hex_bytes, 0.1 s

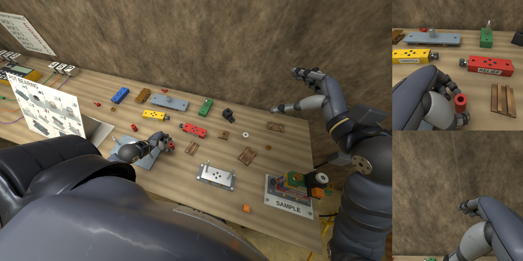R 235 265 292, -53 53 66, 50 -43 75, 96, tips 15 -12 123, 21 106 124, 4 106 125, -13 107 122, -28 104 102. L -124 636 324, 57 82 4, 7 0 -100, 21, tips 15 -20 125, 15 -68 126, 6 -43 74, -10 -40 66, -21 -39 60. Base. Camera 677, 0 84 54, 100 0 0

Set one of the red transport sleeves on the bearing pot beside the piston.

800800800800800800000800800800800800800800800800800800800800800800800800800800800800DB98017EE800801818801800800800800800800800800800800800800
